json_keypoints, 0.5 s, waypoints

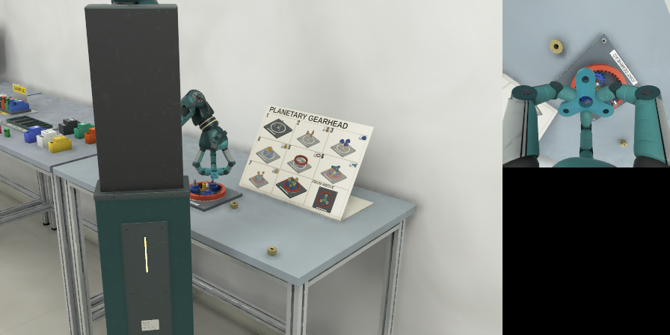R 232 -212 91, 0 0 -100, 55 83 -1, 31, tips 0 -24 135, 20 12 134, -20 12 135. Base. Camera -1507 -63 745, 93 -14 -34, -15 -99 1
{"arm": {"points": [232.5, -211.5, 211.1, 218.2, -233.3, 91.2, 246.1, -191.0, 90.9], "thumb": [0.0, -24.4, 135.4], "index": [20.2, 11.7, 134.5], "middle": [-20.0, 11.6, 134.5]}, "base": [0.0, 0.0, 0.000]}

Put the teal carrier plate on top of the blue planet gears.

{"arm": {"points": [267.3, -184.4, 188.2, 261.3, -201.3, 68.2, 274.1, -167.9, 68.2], "thumb": [0.0, -18.4, 132.2], "index": [12.4, 6.9, 129.8], "middle": [-12.1, 6.8, 130.1]}, "base": [0.5, 0.0, 0.000]}
